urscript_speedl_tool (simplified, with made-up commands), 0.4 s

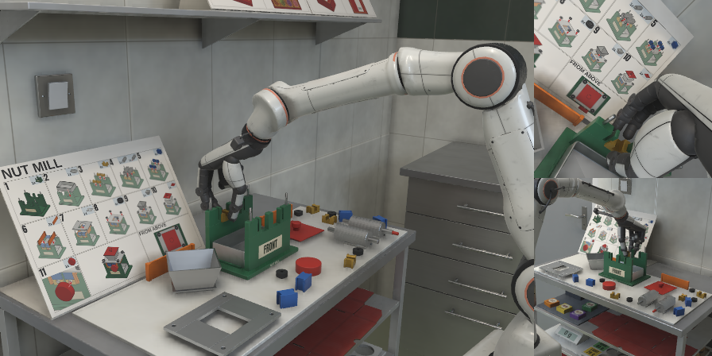R -94 412 1183, 2 100 7, -82 -2 58, 30, tips 21 41 177, 34 92 178, 9 92 178, -14 59 85, -31 57 77. Base. Camera 530, 0 27 96, 100 -2 0

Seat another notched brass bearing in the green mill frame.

speedl(in_tool([-0.011, 0.002, -0.074, 0.00, 0.00, 0.00]), a=5)
rq_move(198)
set_thumb([0.000, 0.000, 0.000])
set_index([0.000, 0.000, 0.000])
set_middle([0.000, 0.000, 0.000])
set_ring([0.000, 0.001, 0.003])
set_little([0.000, 0.003, 0.003])
set_base([0.000, 0.000, 0.000])
